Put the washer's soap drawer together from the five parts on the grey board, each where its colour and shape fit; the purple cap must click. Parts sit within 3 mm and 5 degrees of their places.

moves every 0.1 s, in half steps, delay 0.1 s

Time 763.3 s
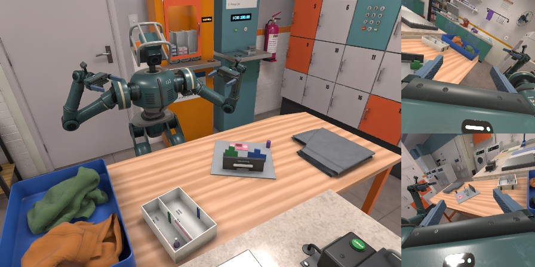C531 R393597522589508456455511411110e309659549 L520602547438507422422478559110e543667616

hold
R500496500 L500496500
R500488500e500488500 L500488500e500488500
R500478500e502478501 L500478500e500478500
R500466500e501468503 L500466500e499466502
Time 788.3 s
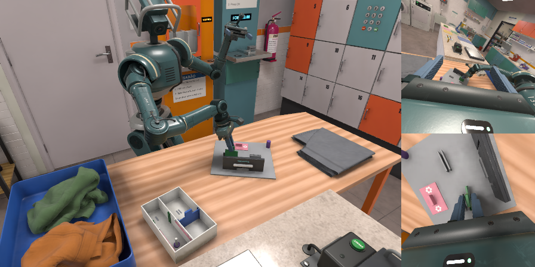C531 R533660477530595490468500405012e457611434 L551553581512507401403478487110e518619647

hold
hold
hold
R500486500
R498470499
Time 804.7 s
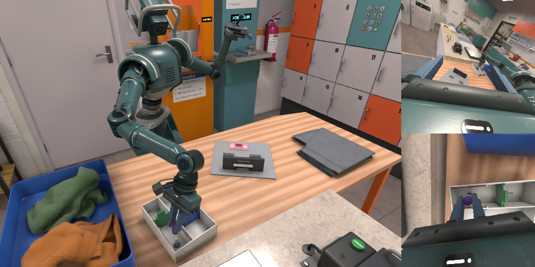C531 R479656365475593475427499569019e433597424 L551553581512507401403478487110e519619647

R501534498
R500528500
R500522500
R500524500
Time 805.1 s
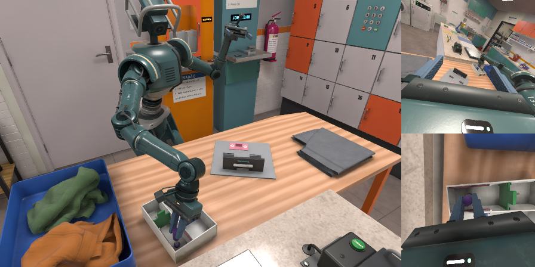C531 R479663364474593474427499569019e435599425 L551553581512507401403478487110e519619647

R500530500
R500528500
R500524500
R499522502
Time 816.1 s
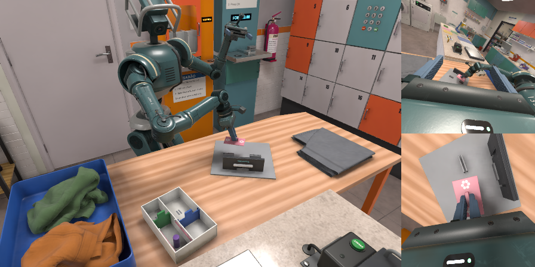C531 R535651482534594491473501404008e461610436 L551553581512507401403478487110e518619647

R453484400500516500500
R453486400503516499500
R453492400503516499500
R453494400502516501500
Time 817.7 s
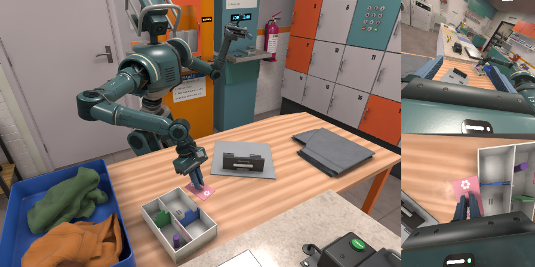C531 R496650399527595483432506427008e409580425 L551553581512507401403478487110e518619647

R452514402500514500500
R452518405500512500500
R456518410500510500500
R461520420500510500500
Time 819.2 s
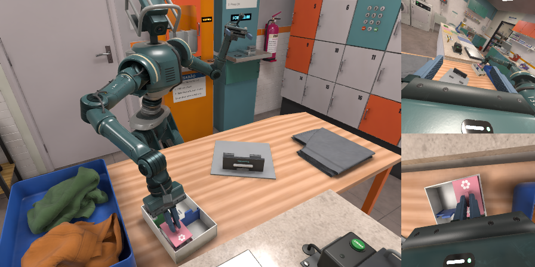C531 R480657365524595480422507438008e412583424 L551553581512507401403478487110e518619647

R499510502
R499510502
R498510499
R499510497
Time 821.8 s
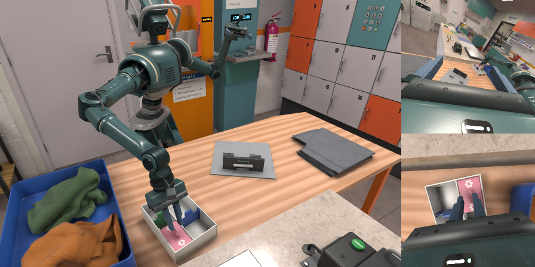C531 R481653367522594474424500435024e410581424 L551553581512507401403478487110e518619647

R554450575502482501500
R559466581503480502500
R563480586503480502500
R564488589502480504500
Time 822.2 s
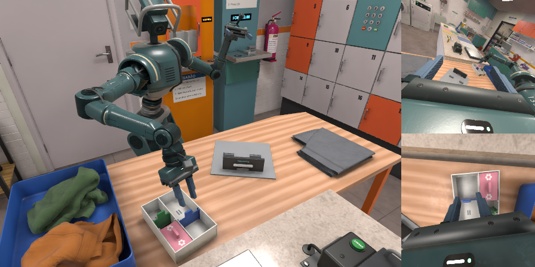C531 R489643379523595477431499427036e410580425 L551553581512507401403478487110e518619647

R563494591502478504500
R562500588503476502500
R562504588502476501500e542524494
R564508589502476501500e548524495
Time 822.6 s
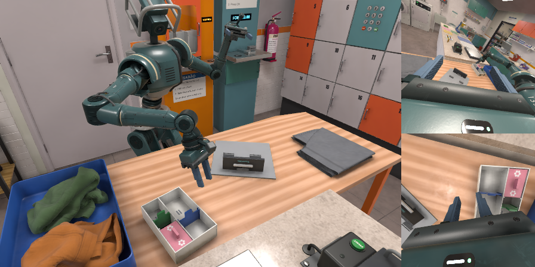C531 R504640400524595483445499416036e416585423 L551553581512507401403478487110e518619647

R564510589502476504500
R561514590502478504500
R562516588503478502500
R562518588503478502500
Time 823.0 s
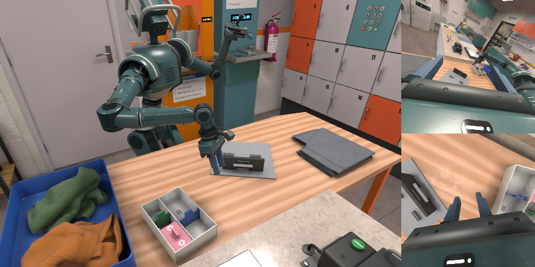C531 R517642418525596488460498408036e427591423 L551553581512507401403478487110e519619647

R561520587501478503500
R561522587501480503500
R561524587502480501500
R559526586503482502500
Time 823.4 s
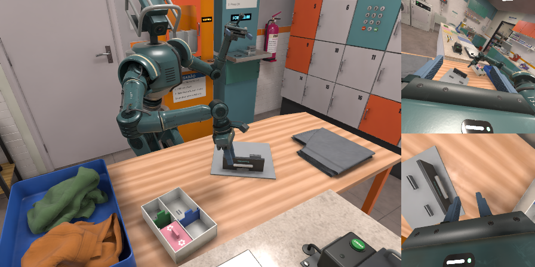C531 R529645437525597492475499403036e442598425 L551553581512507401403478487110e519619647

R554528578502484501500
R548526566502488501500
R533522548500492500500
R521514530500496500500
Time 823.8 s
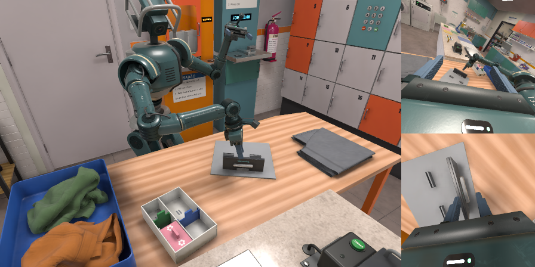C531 R540651453524597496487500401036e455604431 L551553581512507401403478487110e519619647

R508508513
hold
hold
R500500500
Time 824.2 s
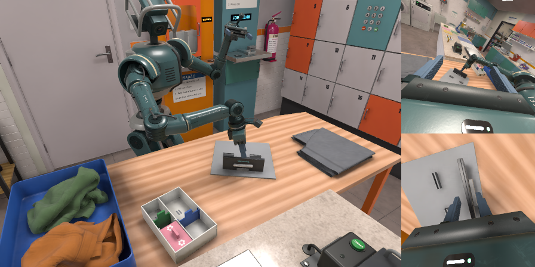C531 R543653457524597497488499401036e459606433 L551553581512507401403478487110e519619647

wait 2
R502506501
R501514503
R499524502502498501500
R498528499
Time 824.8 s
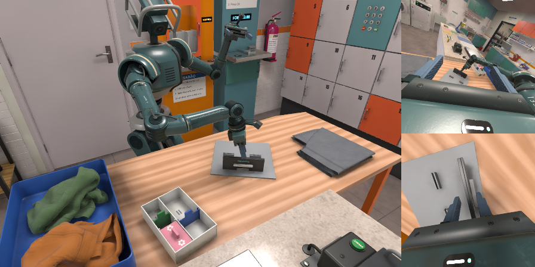C531 R543655457524597497488500401036e459606433 L551553581512507401403478487110e519619647

R500524500
R500516500
R500510500
hold
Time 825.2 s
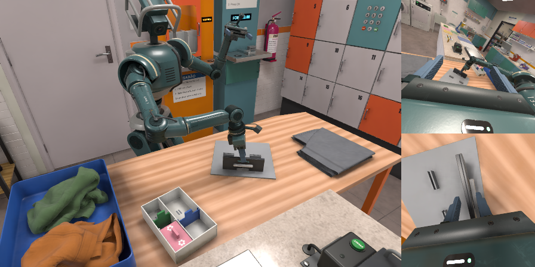C531 R543659457524597498489500401036e458608434 L551553581512507401403478487110e519619647

hold
R500498500501500498464
hold
hold
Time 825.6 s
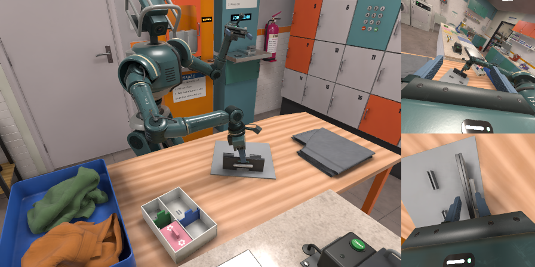C531 R543659457524597498489501401029e458608434 L551553581512507401403478487110e519619647

hold
hold
hold
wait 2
R500488500
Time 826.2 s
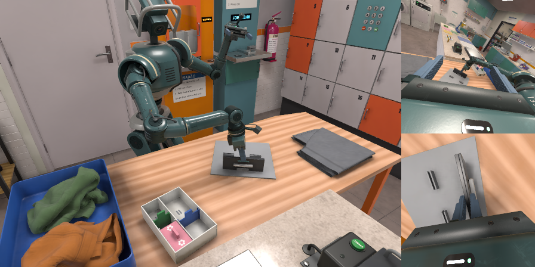C531 R543659457524597498489501401012e458608433 L551553581512507401403478487110e519619647

R498474499
R492456495500508500500
R480450487500518500500
R463452476499528502500
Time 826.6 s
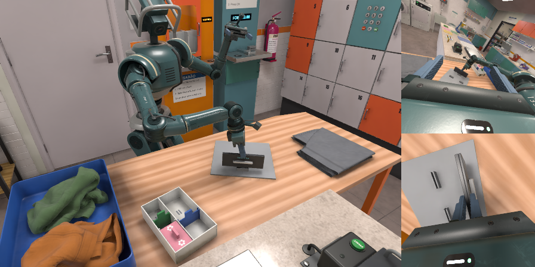C531 R542653456524597497485501401012e458606433 L551553581512507401403478487110e519619647

R453464470499532502500
R449476469500536500500
R449482469500536500500
R451484468500536500500
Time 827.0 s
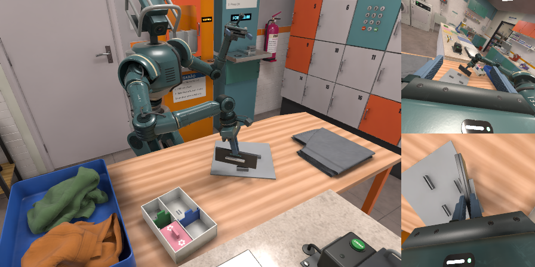C531 R532646450523597491462500407012e451603429 L551553581512507401403478487110e519619647

R453488470499536502500
R455490473499538502500
R455490473500538500500
R457490475500536500500
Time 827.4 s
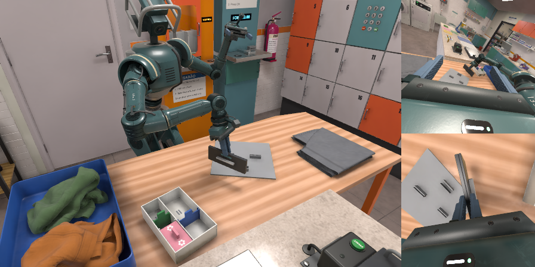C531 R523644444519597485439500421012e443600426 L551553581512507401403478487110e519619647

R457492475502536501500
R459492476502536501500
R460492474500536500500e471476493
R459494476499536502500e473478494
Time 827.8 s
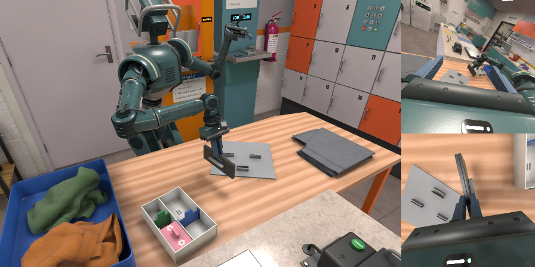C531 R514642439515597481420500439012e435597424 L551553581512507401403478487110e519619647

R459494476499536502500
R459496478500536500500
R459496476500536500500
R460496477500536500500
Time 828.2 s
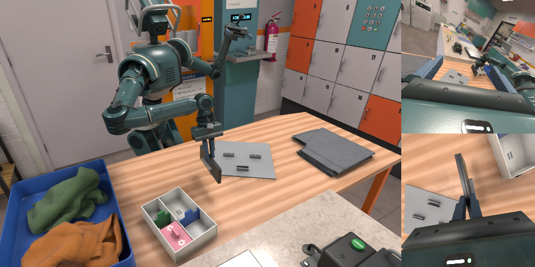C531 R505641434509597477407500463012e429593423 L551553581512507401403478487110e519619647

R460496477500536500500
R460496477500536500500
R459498476499536502500
R458498477499538502500
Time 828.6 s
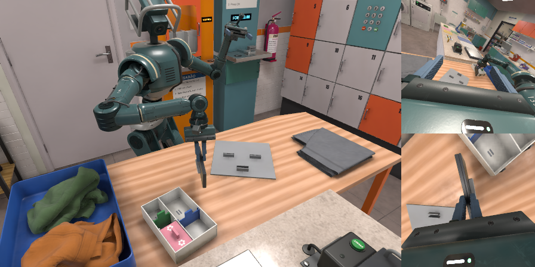C531 R497641429503597476401500488012e423590423 L551553581512507401403478487110e518619647

R458498477500538500500
R458498477500536500500
R459500476500536500500
R458500477500536500500
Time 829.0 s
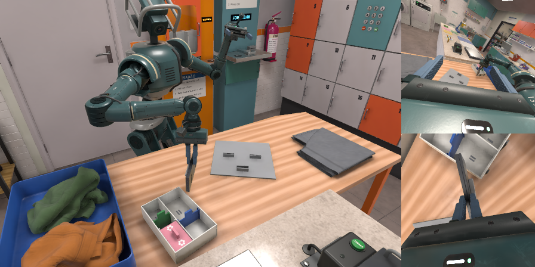C531 R488640424496597476401499515012e417585423 L551553581512507401403478487110e519619647

R456500476500536500500
R454502475500536500500
R452504474500538500500
R452504474500536500500
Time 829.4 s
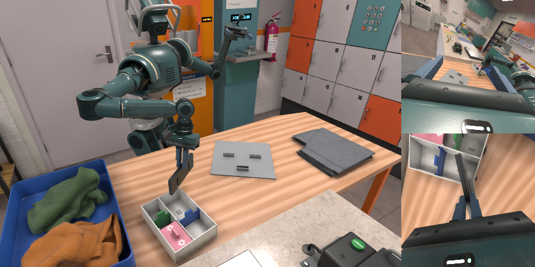C531 R479641419490597478409499541012e410580424 L551553581512507401403478487110e518619647

R451506473499536502500
R449510472499536502500
R447514471500536500500
R449518472500534500500
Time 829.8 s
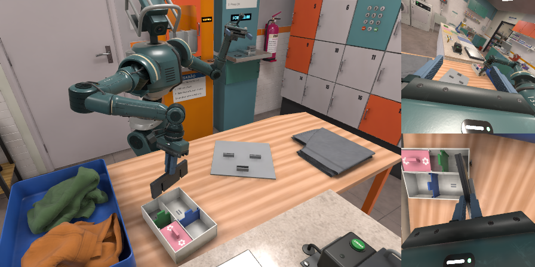C531 R468643413484597481422499563012e404575426 L551553581512507401403478487110e518619647

R452522474500530500500
R467520481500522500500
R482516488500512500500
R490510493500506500500
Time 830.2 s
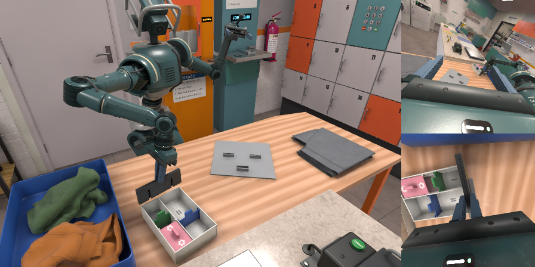C531 R460647408480597485436499577012e400570428 L551553581512507401403478487110e519619647

hold
hold
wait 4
R501502498
R502506497
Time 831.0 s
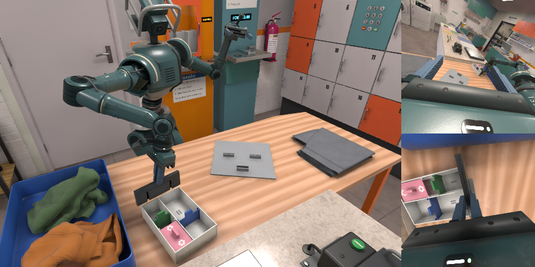C531 R459648408480597485437499578012e400570428 L551553581512507401403478487110e519619647

R500508496
R500508496497500501500
R502508497
R501510498
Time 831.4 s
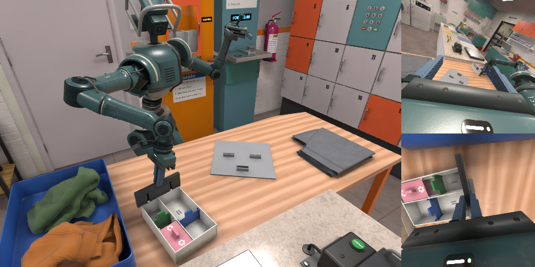C531 R459650407480597485437499578012e400570428 L551553581512507401403478487110e519619647

R500512500
R500512500
R500508500
R500506500
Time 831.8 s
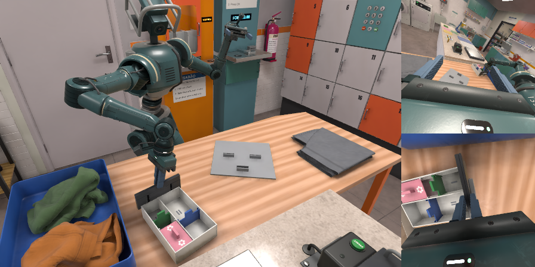C531 R460651407480597484437500578012e401571428 L551553581512507401403478487110e519619647

hold
hold
R500514500
R500524500
R498536499
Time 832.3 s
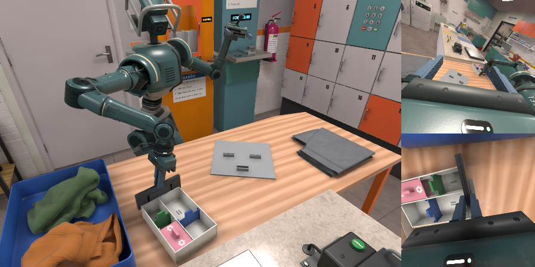C531 R460652407480597484437500578012e401571428 L551553582512507401403478487110e518619647

R498542499
R498540499
R500534500
R500530500
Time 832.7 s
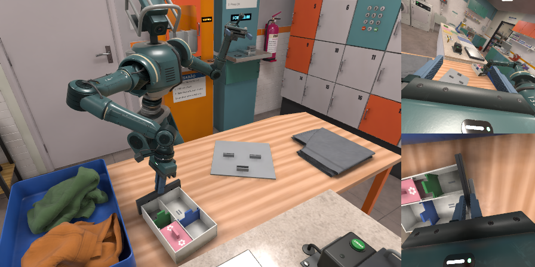C531 R460659407481597485437500578012e403573427 L551553582512507401403478487110e518619647

R499524502
R499516502
hold
hold
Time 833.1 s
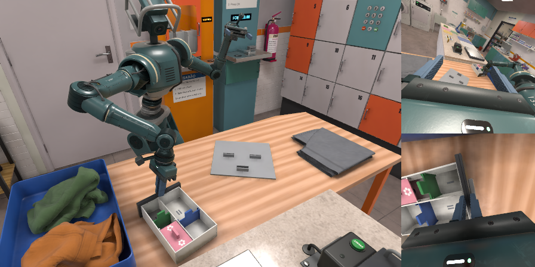C531 R460662407481597484437500578012e404574427 L551553582512507401403478487110e518619647

R499512502
R500508500
R498504499
R498502499502500501513
R498500499
hold
R500498500
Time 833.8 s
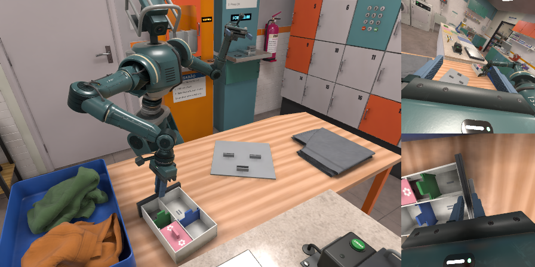C531 R459662407481597485437500578024e404574427 L551553581512507401403478487110e519619647

hold
R502488501
R502472501500500500540
R497452508500500500540
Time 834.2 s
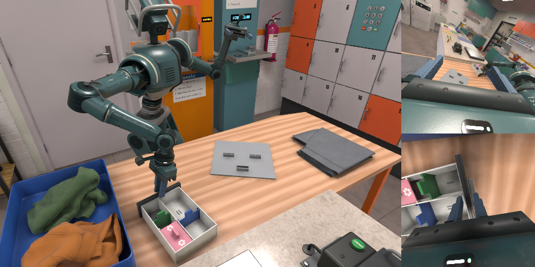C531 R460661407480597485437499578025e403574427 L551553581512507401403478487110e519619647

R494438517500500500540
R488428537500500500540
R482424553500500500540e464466522
R480424561500500500540e460470524
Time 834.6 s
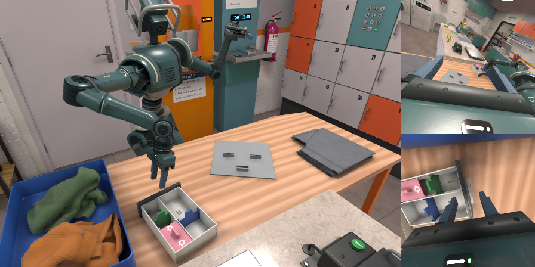C531 R458649411481597485437500578056e399568429 L551553581512507401403478487110e519619647

R480432556500500500540
R484450542502500501536
R490470527
R497486512
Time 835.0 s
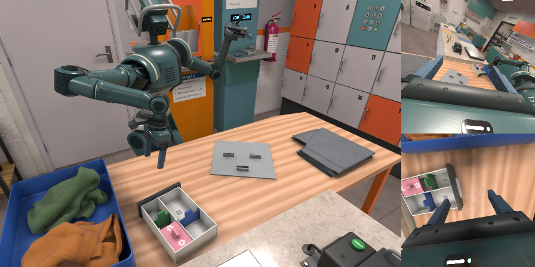C531 R454635422481597484437500578092e392562434 L551553582512507401403478487110e519619647

R500496504500500500500
hold
hold
hold
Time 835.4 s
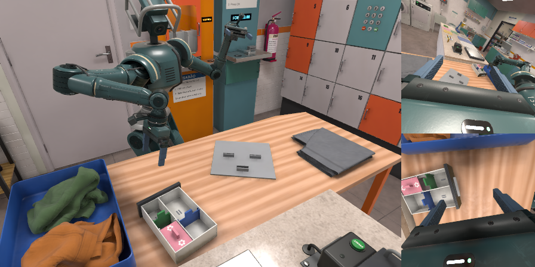C531 R454633423480597484437500578110e391562434 L551553581512507401403478487110e519619647

hold
hold
hold
hold
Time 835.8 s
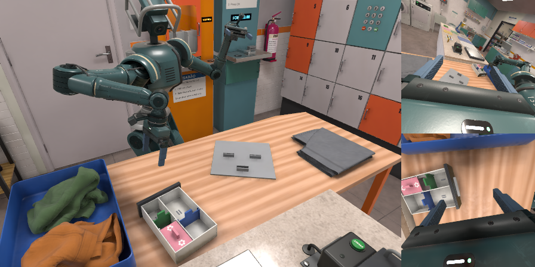C531 R454633423480597484437500578110e391562434 L551553581512507401403478487110e519619647

hold
hold
hold
hold
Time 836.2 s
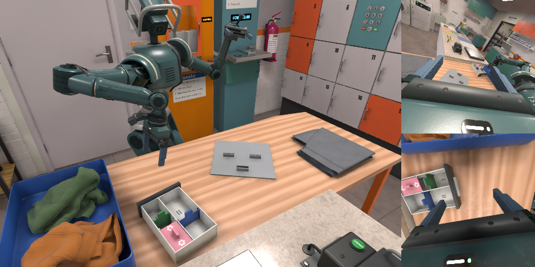C531 R454633423480597485437500578110e391562434 L551553581512507401403478487110e519619647

done
